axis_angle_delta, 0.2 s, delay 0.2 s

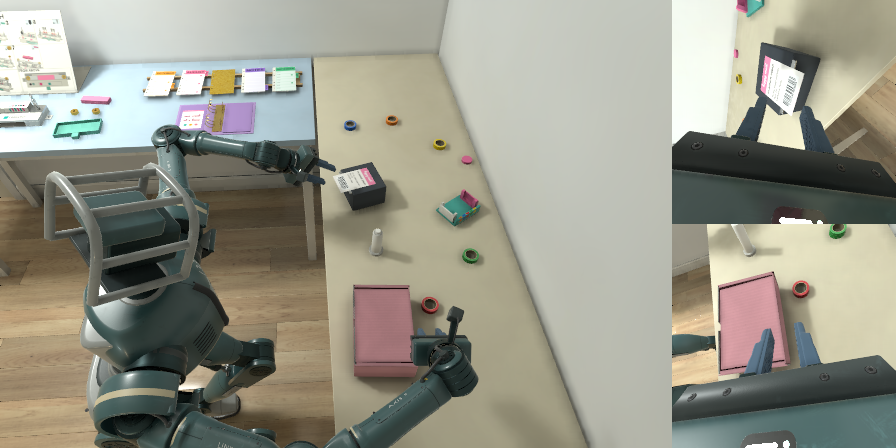R 611 -81 163, 4 70 -71, 100 -7 -1, 28. L 420 468 129, 77 20 -61, -59 -15 -79, 44. Base. Camera 373 -520 1090, 5 64 -77, 100 -8 0

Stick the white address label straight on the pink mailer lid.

right position: 0.0 0.0 0.0
left position: 3.2 0.8 -3.7
base: 0.0 0.0 0.0
